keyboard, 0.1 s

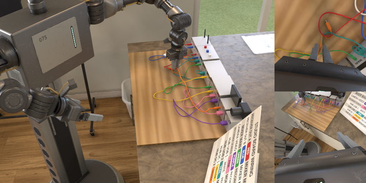R -209 670 764, 51 66 55, 73 0 -68, 110. L 165 944 1423, -4 100 9, 88 0 47, 17. Base. Camera 1028, -4 62 79, 100 6 0

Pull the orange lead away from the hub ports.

L> x3
